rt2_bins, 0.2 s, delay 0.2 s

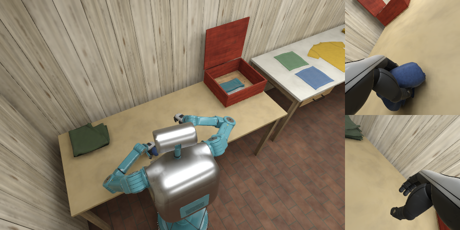R 427 -180 1031, 16 3 -99, 98 13 17, 44, tips 15 17 124, 21 76 125, 4 77 125. L 411 60 827, 1 -1 -100, -61 79 -1, 22, tips 15 -29 124, 21 -65 125, 4 -67 125. Base. Camera -406 204 2299, 57 -23 -78, -42 -91 -4

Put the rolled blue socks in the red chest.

0 128 128 128 128 128 128 137 128 128 128 128 128 128 128 128 128 128 128 137 127 126 130 241 128 128 128 128 128 128 128 128 128 128 128 128
